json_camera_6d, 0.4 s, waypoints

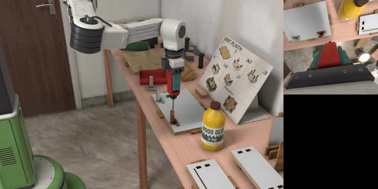R 127 -42 1290, 4 86 51, 29 48 -83, 46. Camera 864, -3 -86 -51
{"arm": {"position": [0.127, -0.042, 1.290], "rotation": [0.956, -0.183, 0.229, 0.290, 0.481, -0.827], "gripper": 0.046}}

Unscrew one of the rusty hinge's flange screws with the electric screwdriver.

{"arm": {"position": [0.176, -0.048, 1.332], "rotation": [0.956, -0.185, 0.227, 0.290, 0.481, -0.827], "gripper": 0.037}}
